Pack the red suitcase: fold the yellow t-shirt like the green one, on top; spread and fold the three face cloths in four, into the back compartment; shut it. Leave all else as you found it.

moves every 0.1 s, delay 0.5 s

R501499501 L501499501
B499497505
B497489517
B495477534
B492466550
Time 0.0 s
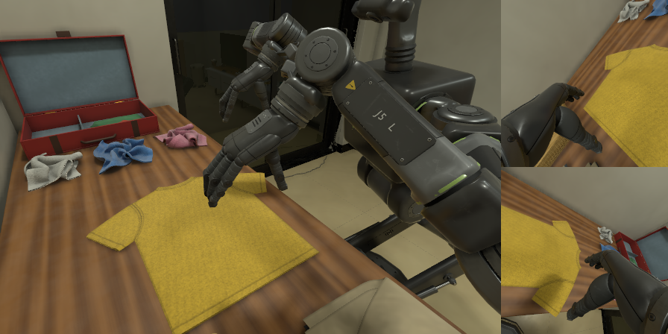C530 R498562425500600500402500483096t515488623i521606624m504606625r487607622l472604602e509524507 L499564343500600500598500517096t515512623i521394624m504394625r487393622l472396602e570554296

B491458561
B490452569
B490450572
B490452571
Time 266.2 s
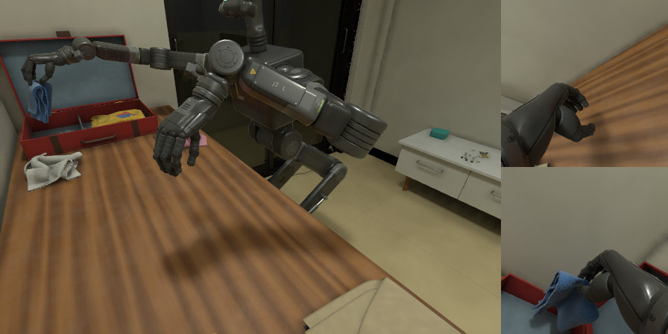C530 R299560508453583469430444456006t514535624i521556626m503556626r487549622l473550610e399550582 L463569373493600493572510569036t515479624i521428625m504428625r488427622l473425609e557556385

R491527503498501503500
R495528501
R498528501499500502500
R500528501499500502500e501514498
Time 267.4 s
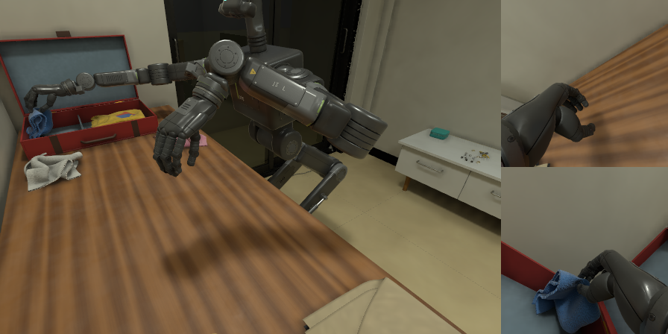C530 R288588513446576465436435459006t514535624i522556626m503556626r487549622l473550610e398565574 L463569373493600493572510569036t515479624i521428625m504428625r488427622l473425609e557556385

R519517511504500493500
R515514509504500493500e503493510
R510511506504499494500e501492505
R506504503503499496500
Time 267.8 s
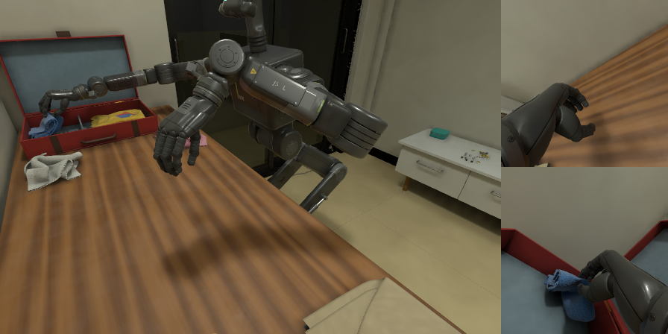C530 R296595518447578466434437458006t514535624i522556626m503556626r487549622l473550610e401567587 L463569373493599493572510569036t515479624i521428625m504428625r488427622l473425609e557556385

hold
hold
hold
hold
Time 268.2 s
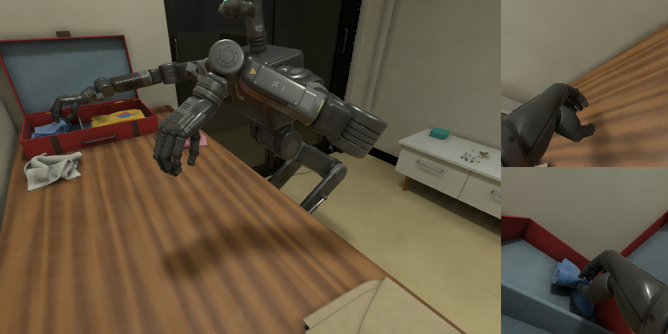C530 R303602522454584470429445455006t514535624i521555626m503556626r487549622l473550610e404568593 L463569373493600493572510569036t515479624i521428625m504428625r488427622l473425609e557556385

hold
R500498500
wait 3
R501499500501500499500
R502499500502500497500
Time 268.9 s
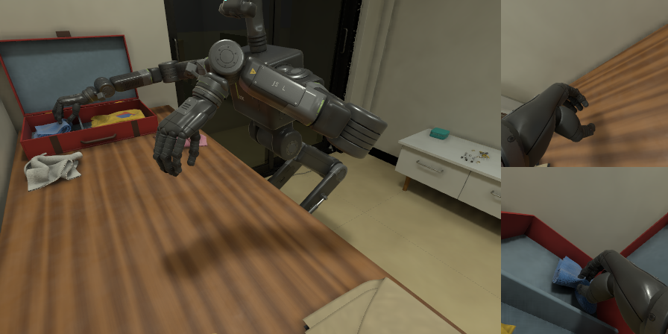C530 R303603523456585472428448454006t514535624i521555626m503556625r487549622l473550610e404566594 L463569373493600493572510569036t515479624i521428625m504428625r488427622l473425609e557556385

R503500501503500495500
R503500501504500494500
R503500501504500493500m501494498
R504499500504500493500
R504500501504500494500
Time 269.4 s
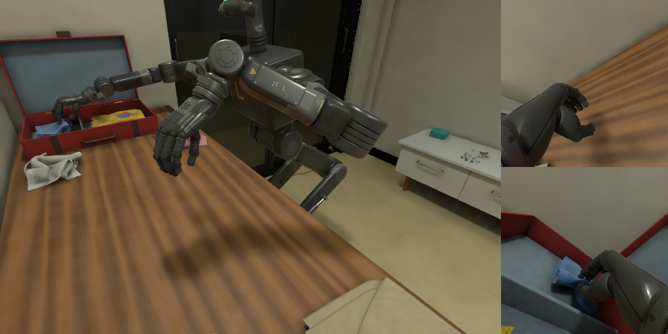C530 R303603523457586472428448454006t514535624i521555626m503556625r487549622l473550610e404566593 L463569373493600493572510569036t515479624i521428625m504428625r488427622l473425609e557556385

R503499501503500496500
hold
hold
R501499500
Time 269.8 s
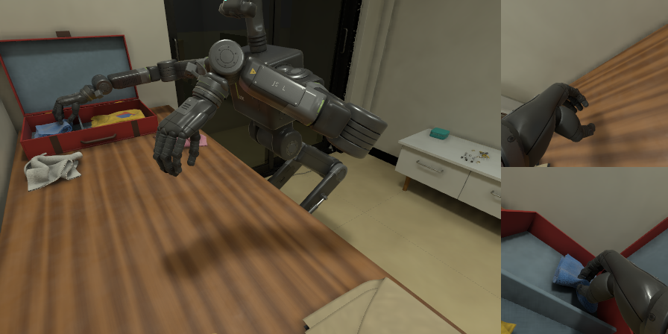C530 R304603523463590476424456451006t514534624i521555626m503556625r487549622l473550610e403565592 L463569373493600493572510569036t515479624i521428625m504428625r488427622l473425609e557556385

hold
hold
hold
Rl499500500
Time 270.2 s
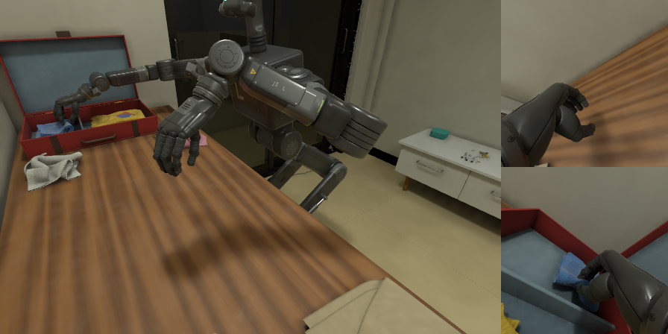C530 R305604523469593480422463450006t514534624i521555626m504555626r487549622l473550610e403564591 L463569373493600493572510569036t515479624i521428625m504428625r488427622l473425609e557556385

Rt502512496i499495498m500500499r500505501l499505500
Rt501498499i500508500m500510500r499517501l498516501
Rt501488500i499513499m500512499r500521500l500523500
Rt501486500i500516499m500514499r501515499
Rt500487500i500514499m500510500r501509499
Rt500495500i500507500r500505500l501505499
Rt500499500i500502500
hold
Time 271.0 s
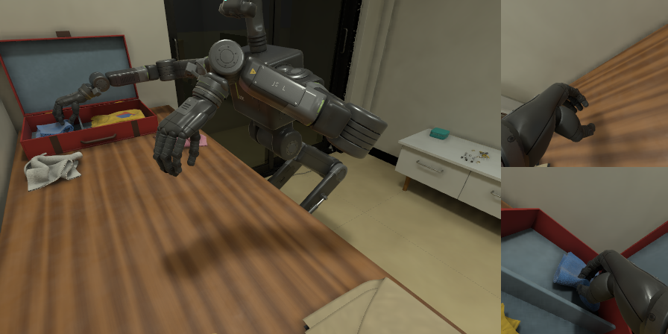C530 R305604523469593480422463450008t514534624i521557626m504558626r487554622l472555610e403564591 L463569373493600493572510569036t515479624i521428625m504428625r488427622l473425609e557556385

Rt500501500i500499500
R501498500
R501497501
R501496501
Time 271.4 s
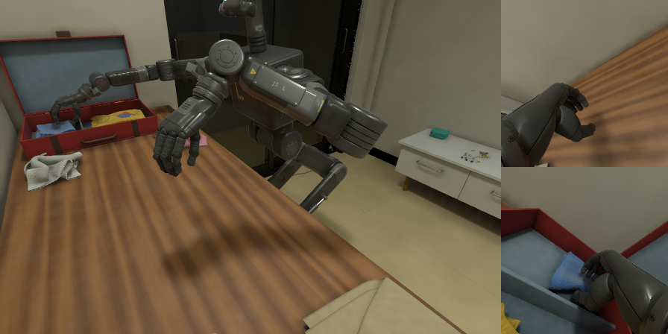C530 R305604523469593480422463450038t515520624i521574625m504573625r488571622l472574609e403564591 L463569373493600493572510569036t515479624i521428625m504428625r488427622l473425609e557556385

R501495501
R501495500
R501494500
R501494500
R500493500
R500493500
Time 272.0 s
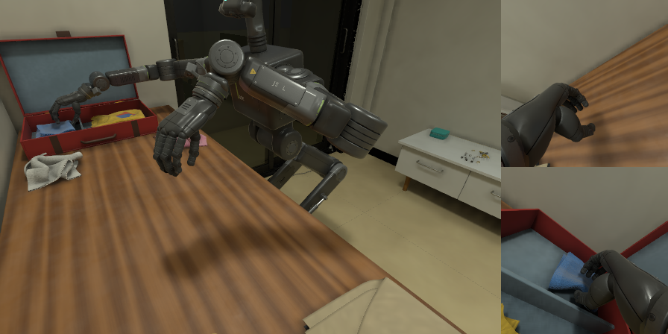C530 R305603523469593480422463450036t515521624i521572625m504573625r487572622l473575609e403564591 L463569373493600493572510569036t515479624i521428625m504428625r488427622l473425609e557556385

R501489500
R502486500
R502483500
R503481498501500499500
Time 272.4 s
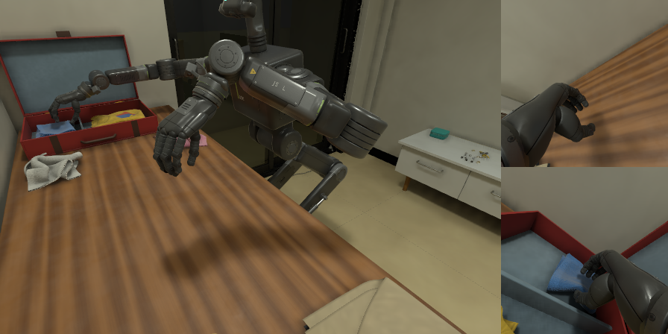C530 R305602523469593480422463450036t515521624i521572625m504573625r487572622l473575609e403563591 L463569373493600493572510569036t515479624i521428625m504428625r488427622l473425609e557556385

R505474494502500497500
R507468491503500496500
R510466489503500495500e494481490
R511469488504500494500
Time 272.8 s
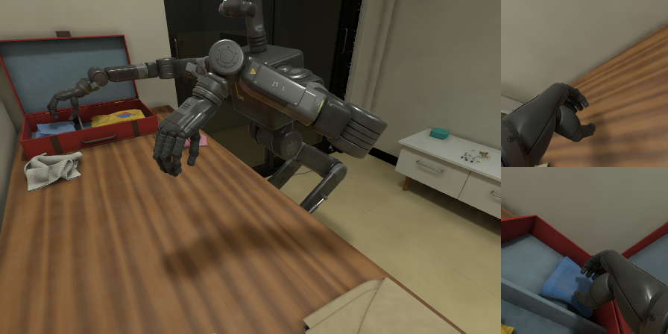C530 R305598523469593480422463450036t515521624i521572625m504573625r487572622l473575609e402562591 L463569373493600493572510569036t515479624i521428625m504428625r488427622l473425609e557556385

R511475488504500495500
R509483491503500496500
R505491496
hold
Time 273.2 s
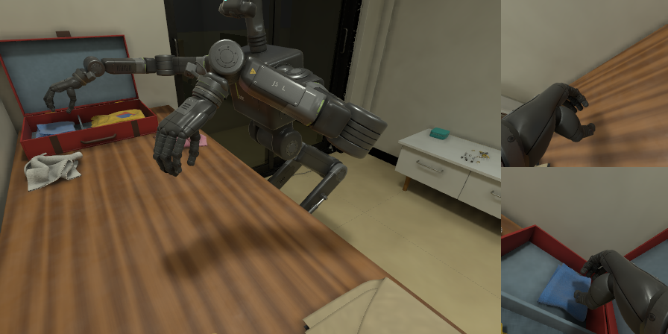C530 R307588521473595482420467449036t515521624i521572625m504573625r487572622l473575609e402558590 L463569373493600493572510569036t515479624i521428625m504428625r488427622l473425609e557556385

hold
R501499501
hold
R503497498 L496499503500502500500
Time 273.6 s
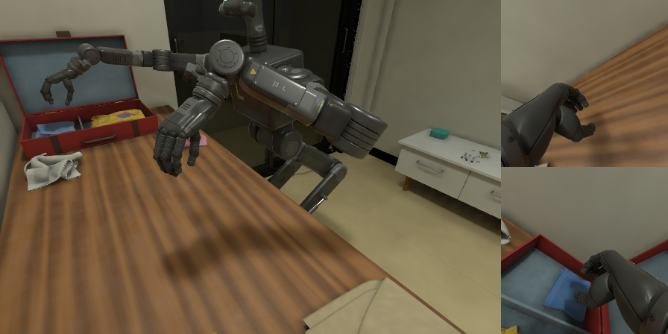C530 R311579517479597487419475448036t515521624i521572625m504573625r487572622l473575609e400552586 L463569373493600493572510569036t515479624i521428625m504428625r488427622l473425609e557556385

R507494493500499499500 L488499509500505501500
R512490485501497499500 L477500516499509501500
R517488479501495499500 L468500521499513501500
R520487475501495499500 L461501525499516501500
R521487474501495499500 L459501527499517502500
R521489474501495498500 L459502527499516502500
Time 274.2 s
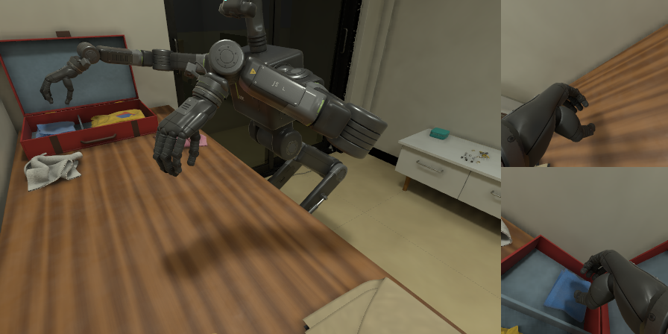C530 R311579516479597487418475448036t515521624i521572625m504573625r487572622l473575609e400552586 L463569373493600493573510568036t515479624i521428625m504428625r488427622l473425609e556556385

R522490474501494498500 L459503527499516502500
R522493473501494499500e497494489 L460503526499516502500e464504502
R522495473501494499500 L460503526499516502500e465503503
R522498473501494499500 L460503525500514501500e463502505
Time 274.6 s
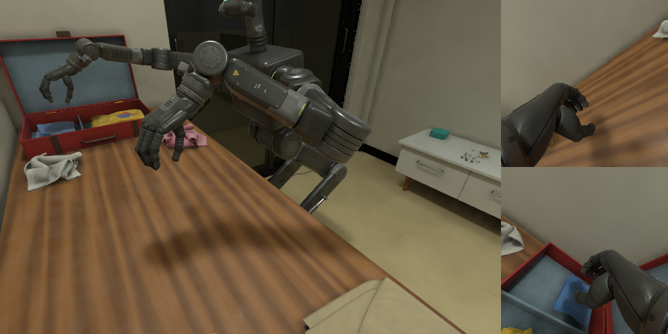C530 R317575509481597487421477443036t515521624i521572625m504573625r487572622l473575609e399551584 L451569381491599494582511555036t515479624i521428625m504428625r488427622l473425609e546558383

R522501473501493498500 L460504525500512501500
R522502473501492499500 L459504525500510501500
R522504472501492499500 L459506526500509501500
R522505473501492499500 L460506525500509500500
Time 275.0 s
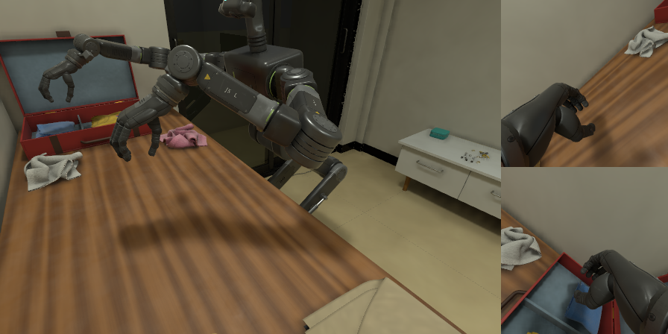C530 R325572498484598487425480437036t515521624i521572625m504573625r487572622l473575609e398549580 L434571391487599495592514536036t515479624i521428625m504428625r488427622l473425609e532561383

R521507473501492499500 L460507525500509501500
R521508474501493499500 L460508524500509501500
R521509474501493499500 L460509525500509501500
R519509477501494499500e498501485 L464507522499509500500
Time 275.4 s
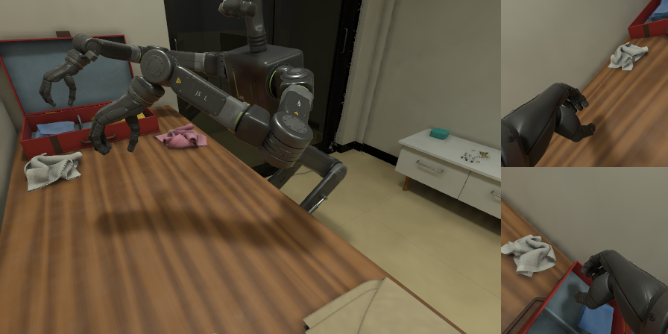C530 R333572489487598487430482431036t515521624i521572625m504573625r487572622l473575609e397548575 L420572400486599497597515520036t515479624i521428625m504428625r488427622l473425609e517562386

R514508482500495499500 L473505517499507501500
R509505489500497500500 L484503510e485498509
L493501505500501501500
hold
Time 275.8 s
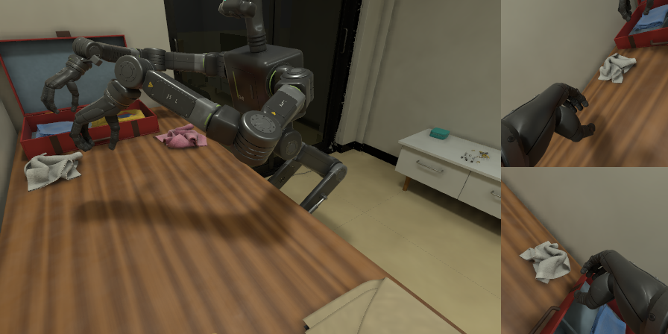C530 R341575478489599487438483424036t515521624i521572625m504573625r487572622l473575609e396549570 L403576410486599499599515508036t515479624i521428625m504428625r488427622l473425609e502563392

hold
L502499500
R501499500t500497500i500503500m500503500r500504500l500503500
R500501498498502502500
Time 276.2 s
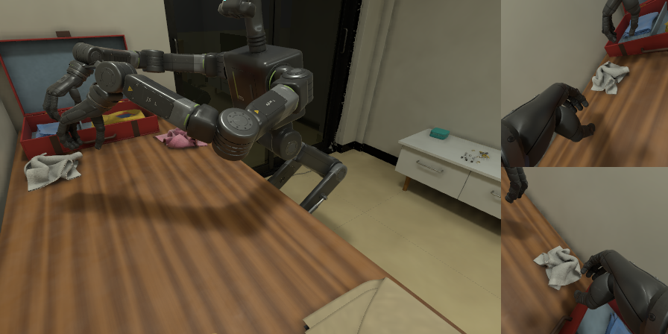C530 R347579469492599488444485419036t515521624i521572625m504573625r487572622l473575609e396550566 L389579418485599500599515497036t515479624i521428625m504428625r488427622l473425609e491563398

R499504495495505504500r500503500l500502500
R496508492493509507500
R495511490491511509500
R494514488490512510500
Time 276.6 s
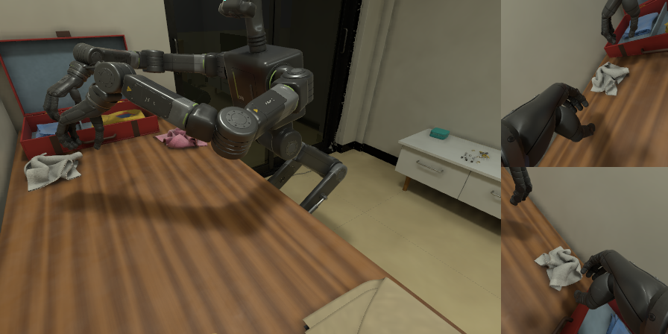C530 R347579469491599488444485419036t515521624i521572625m504573625r487572622l473575609e396550566 L389579418485599500599515497036t515479624i521428625m504428625r488427622l473425609e491563398

R493516488489512510500
R492517488489512510500
R491519488490512510500
R490520488491512510500
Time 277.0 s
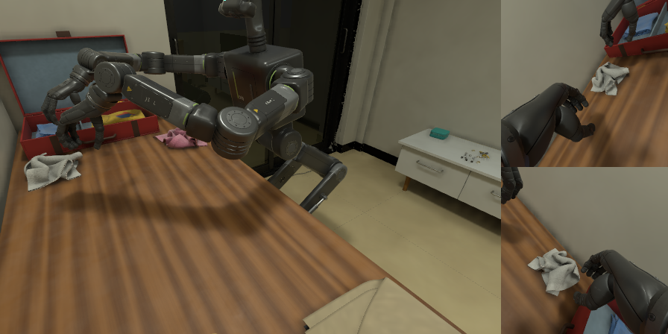C530 R346581466484597482439476425042t515518624i521575625m504576625r487576622l473578609e396552567 L389579418485599500599515497036t515479624i521428625m504428625r488427622l473425609e491563398

R488521488492513511500
R487523488493513511500e505528478
R488523488493512511500
R490518491495509509500
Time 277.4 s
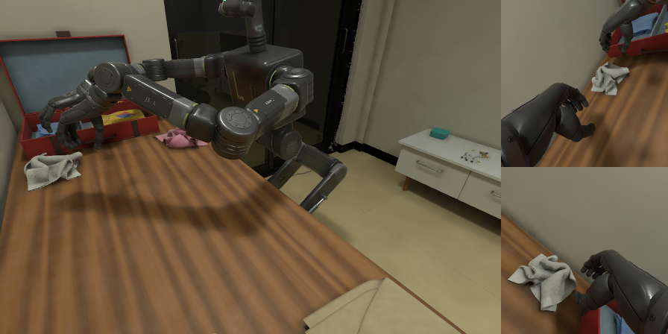C530 R342587462470591473432460438042t515518624i521575625m504576625r487576622l473578609e396559566 L389579418485599500599515497036t515479624i521428625m504428625r488427622l473425609e491563398

R493513494496506506500
R496505498498503503500
hold
R501498500500501501500
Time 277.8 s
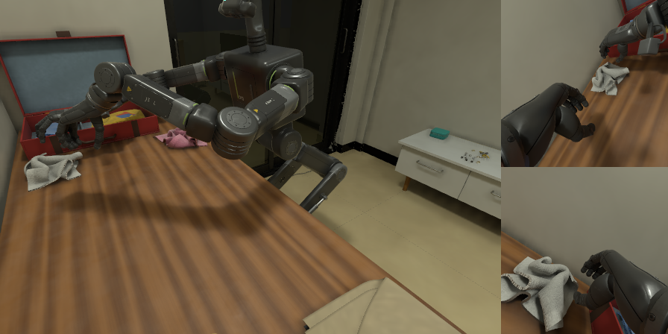C530 R336597456451582470430443457042t515518624i521575625m504576625r487576622l473578609e397570559 L389579418485599500599515497036t515479624i521428625m504428625r488427622l473425609e491563398

hold
hold
hold
R499500500
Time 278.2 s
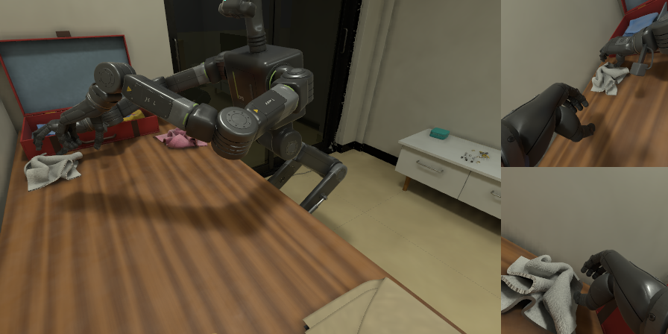C530 R333602454443577470431436465042t515518624i521575625m504576625r487576622l473578609e399577554 L389579418485599500599515497036t515479624i521428625m504428625r488427622l473425609e491563398

R497502500
R495505498
R493505497
R491503496
R490501496
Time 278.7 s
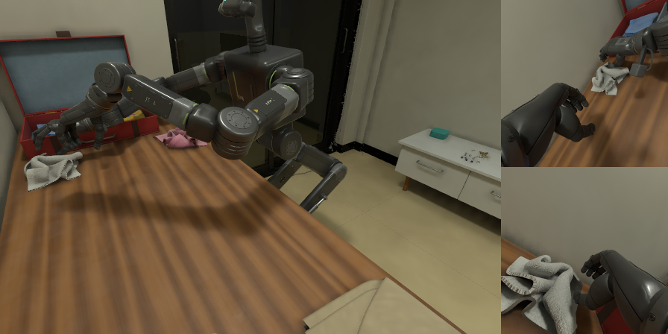C530 R333602454443576471432436466042t515518624i521575625m504576625r487576622l473578609e399577553 L389579418485599500599515497036t515479624i521428625m504428625r488427622l473425609e491563398

R490499494
R490499494
R492498496
R496499497
